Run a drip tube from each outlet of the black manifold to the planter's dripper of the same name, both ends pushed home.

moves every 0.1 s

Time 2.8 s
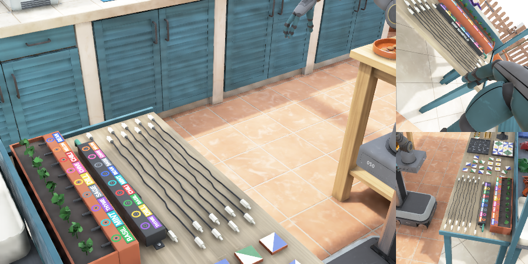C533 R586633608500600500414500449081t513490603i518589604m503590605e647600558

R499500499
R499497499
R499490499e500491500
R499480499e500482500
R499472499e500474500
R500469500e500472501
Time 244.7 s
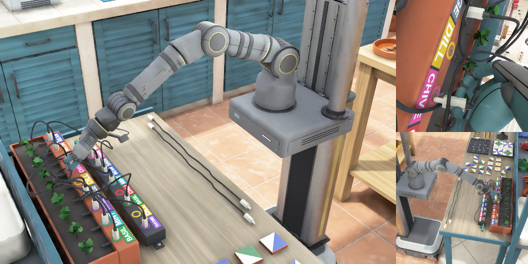C533 R410683494426565517480503402004t514525591i520546592m505538552e509616549

R500508501
R500509501
R500511502t504511495i499489494
R500512502t504513494i499487492
Rt505514493i501486491
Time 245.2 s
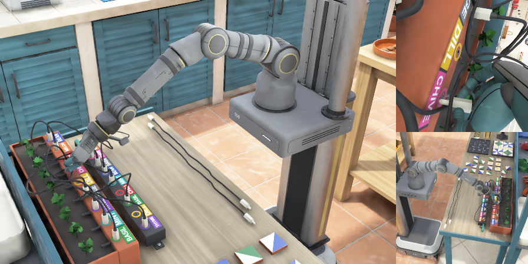C533 R410685495425564517480502402004t511526591i516546592m505538552e509617549

R501508501t505516491i503484489
Rt505518491i503483488
Rt506518490i504482487
hold
hold
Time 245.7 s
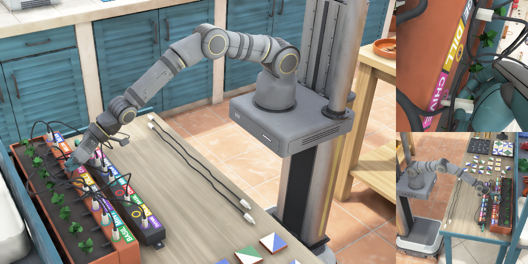C533 R410685494425564517480502402003t509526591i516545592m505538552e509617549

hold
R500504502t507516491i504485489m500499501
R500503502t506509496i501494495m500499504
R500502501t505501499i499505499m500500506
R500500501t505498500i499509500m500499508
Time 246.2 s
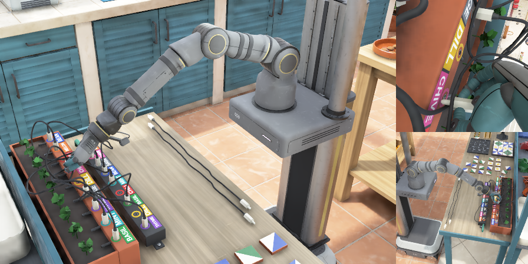C533 R411685495425564517480503402004t511526590i515549591m505537556e509617549

R500496500499501500500t505497500i499509500m500499507
R499491501i499507500m500499506
R499486501498502500500i500502500
R499486501498502500500i500499500m500500501
R500490501t499500500
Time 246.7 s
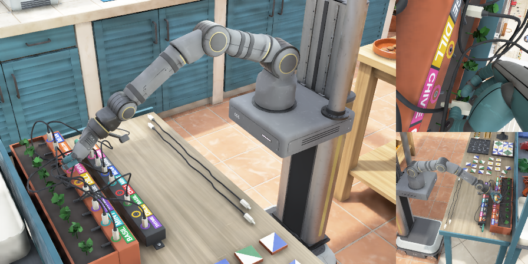C533 R410682495426565517478501402010t515524590i515555592m505536563e509615549

R500493500
hold
hold
hold
hold
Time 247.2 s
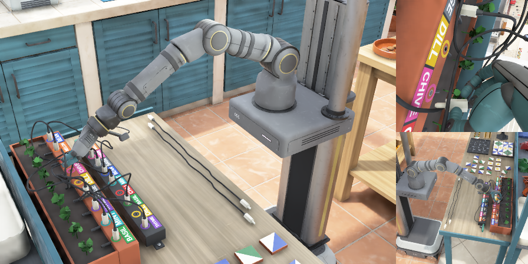C533 R410681495426565517477500403009t514524590i515555592m505536563e510614549

R499500501500500503500
R499501501501500505500
R499501501502500509500
R499501501502500511500
R499500501503500513500
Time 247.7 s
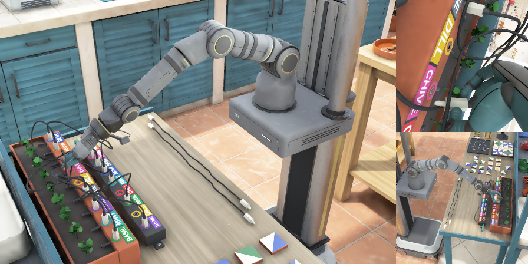C533 R410681495420557518478500403009t514524590i515555592m505536563e512614545

R498500501503500513500
R498499501503500512500
R498499501502500510500
hold
hold
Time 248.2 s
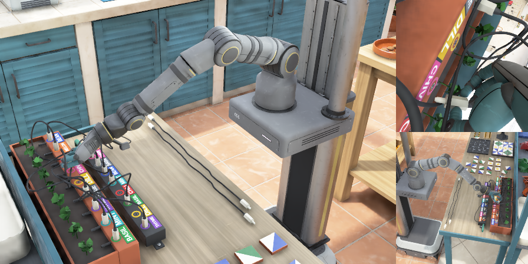C533 R409681495413545520478500403009t514524590i515555592m505536563e516616537

hold
hold
R499500500
R499501500t500502500i500497500
Rt500504500i500495500
R499501501
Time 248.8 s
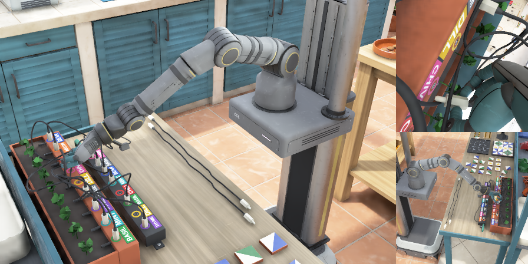C533 R409681495413545520478500403007t514525590i515553592m505536563e517617537

Ri501495500
Rt501501499i501497498m500501499
Rt501508496i502491495m500500498
Rt502514492i503486491m500500497
Rt502516491i503485491m500500497
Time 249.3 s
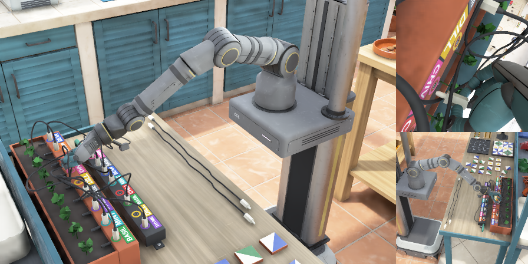C533 R409681495413545520478500403002t515527590i516548590m505536561e516617537

Rm500500497
Rm500500497
Rt502516491
Rm500500497
hold
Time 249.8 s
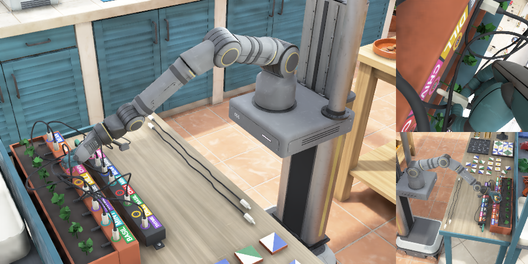C533 R409681495413545520478500403001t515528590i516547590m505536557e516617537

hold
R499500499500500498500t501516491i503486492m500500498
R499501498499500496500
R499502498499500496500
R499503499i503485492m500501499
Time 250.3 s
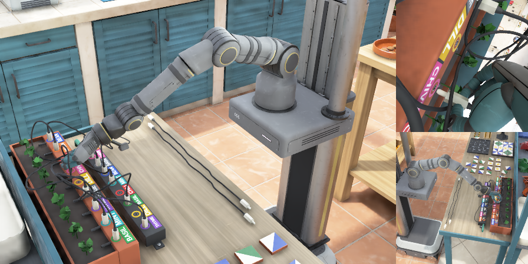C533 R409682495414548520478500403001t515528590i516548590m505536554e515617538

hold
hold
R500500501
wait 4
R500500500
R501501500
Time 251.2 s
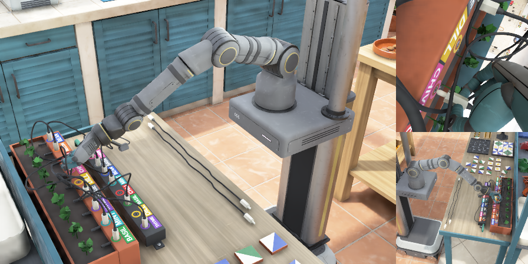C533 R409682494415548520478500403002t515528590i516547591m505537553e515617538

R501502500
R501502500
R500503500
R501503501
hold
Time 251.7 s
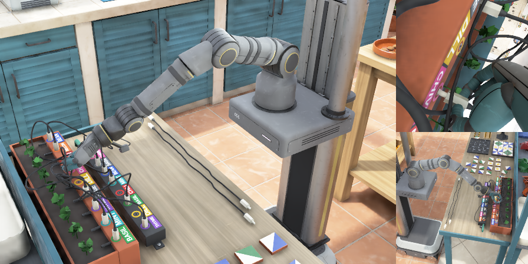C533 R409683494415548520478500403002t514528590i516547591m505537553e515618538

R502502502
R502502502
R503502502
R502502502
hold
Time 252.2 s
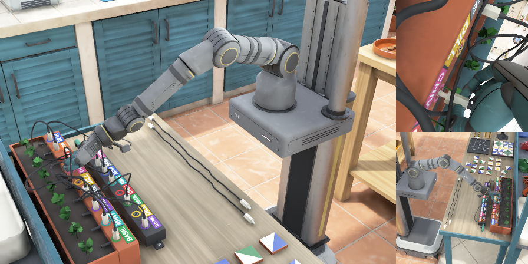C533 R410683494414548519478500402002t514528590i515548591m505537553e516617537

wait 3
R501502503t503518489i504483489
Rt503519488i504482488
R501503503
R501504503
R501506503
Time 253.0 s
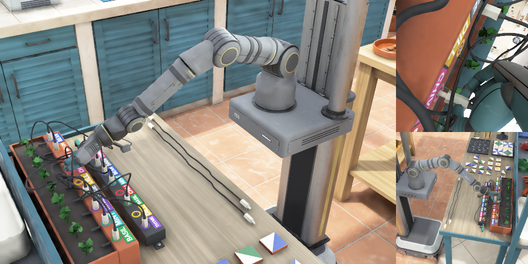C533 R410683495414548519478499402001t514529590i515548591m505537553e516617537

R501508503
R501510502
R500511502
hold
hold
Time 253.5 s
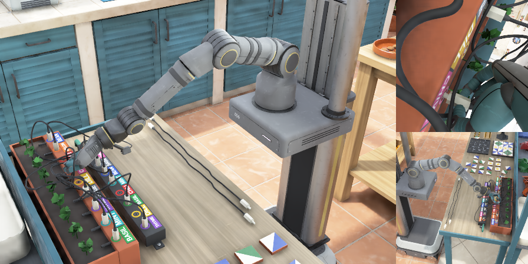C533 R410685495414548519478499402001t512529590i515548591m505537553e515618537

hold
R500504502t505519489
R500502502t504514493i503487492m500500502
Rt503504498i501498498m500500505
R500500502t502496500i499506500m500501506
R500497502500500497500t502495500i499507500m500500503
